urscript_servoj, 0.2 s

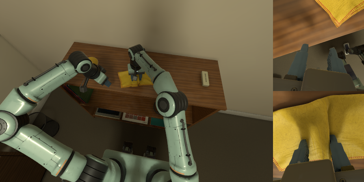R joints -30 58 9 47 -30 80 23, 462 95 894, 3 1 -100, 28 -96 0, 42. L joints 78 38 110 108 -60 76 9, 348 248 977, 26 -14 -96, -47 -88 0, 39. Torso joints 270. Camera 20 12 1534, 48 9 -87, 18 -98 0
servoj([-0.5169, 1.0093, 0.1603, 0.8121, -0.5277, 1.3938, 0.3972]) # right
rq_move(142) # right
servoj([1.3646, 0.6702, 1.9193, 1.8881, -1.0406, 1.3282, 0.1527]) # left
rq_move(149) # left
set_torso([0.270])

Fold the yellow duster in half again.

servoj([-0.5065, 1.0018, 0.1597, 0.8221, -0.5276, 1.3879, 0.3894]) # right
rq_move(169) # right
servoj([1.3636, 0.6699, 1.9184, 1.8872, -1.0405, 1.3284, 0.1526]) # left
